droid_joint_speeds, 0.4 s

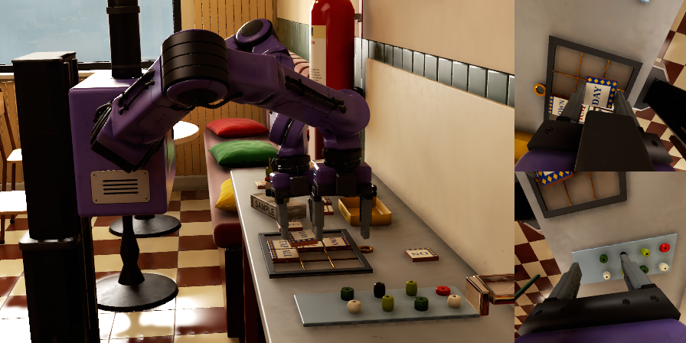R joints 144 53 33 118 90 82 -70, 444 -263 881, 0 0 -100, 100 3 0, 72. L joints 118 3 63 104 -54 -62 24, 389 -90 830, 8 -13 -99, -99 -12 -7, 54. Torso joints 647. Base. Camera 230 -1532 1296, 5 97 -23, 100 -6 -2

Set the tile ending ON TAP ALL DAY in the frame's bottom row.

[0.02, 0.07, -0.08, -0.12, -0.02, 0.04, -0.20, 0.23, -0.08, -0.19, -0.04, -0.05, -0.12, 0.11, 0.02, 0.48, 0.000, 0.000, 0.000, 0.000]
